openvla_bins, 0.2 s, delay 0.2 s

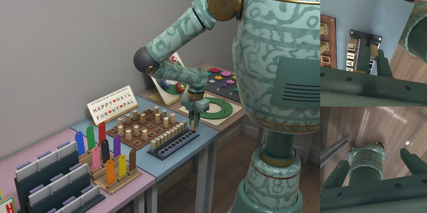R 626 -8 1749, -1 87 49, 99 6 -8, 110. L 142 69 1653, -1 87 49, 75 33 -57, 15. Base. Camera 924, 1 -87 -49

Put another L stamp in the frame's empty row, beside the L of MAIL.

128 128 128 128 128 128 255 128 133 130 128 128 128 0 128 128 128
